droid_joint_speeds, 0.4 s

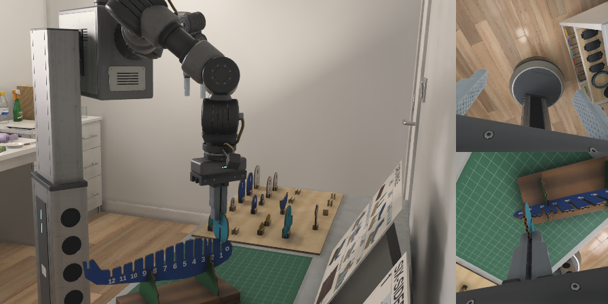R joints 70 126 -114 89 -50 12 -32, -16 -749 175, 0 0 -100, -100 4 0, 3. L joints 106 25 -99 107 -84 13 172, 501 168 333, 0 0 -100, 0 -100 0, 110. Torso joints 860. Base. Camera -604 -1583 515, 58 79 -20, 81 -59 3

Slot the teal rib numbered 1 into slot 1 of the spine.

[0.27, -0.12, -0.37, -0.16, 0.15, -0.06, -0.04, 1.00, 0.00, 0.00, 0.00, 0.00, 0.00, 0.00, 0.00, 0.00, -0.001, 0.000, 0.000, 0.000]
